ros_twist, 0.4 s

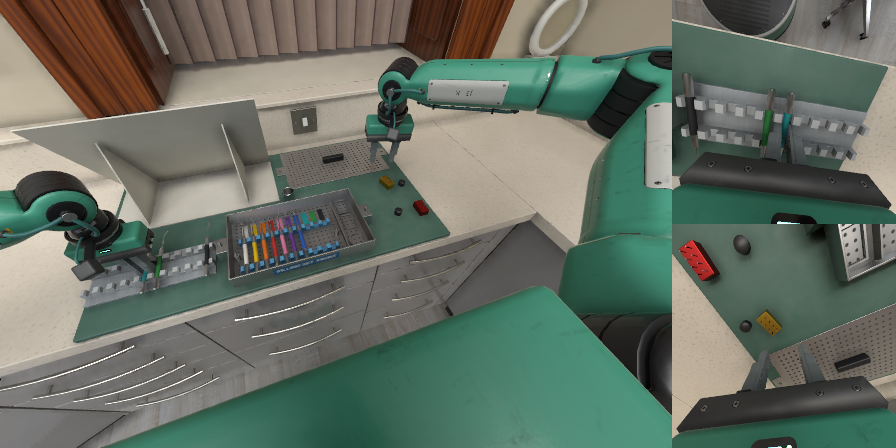R 635 -330 93, 12 -3 -99, 27 96 0, 42. L 498 288 38, 1 1 -100, 0 100 1, 8. Base. Camera 128 -24 501, 60 -20 -77, -31 -95 0

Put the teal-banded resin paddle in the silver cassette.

right_twist: {linear: {x: 0.000, y: 0.000, z: 0.000}, angular: {x: 0.00, y: 0.00, z: 0.00}}
right_gripper: {position: 0.042}
left_twist: {linear: {x: 0.000, y: 0.000, z: 0.021}, angular: {x: 0.00, y: 0.00, z: 0.00}}
left_gripper: {position: 0.000}
cmd_vel: {linear: {x: 0.000, y: 0.000}, angular: {z: 0.000}}
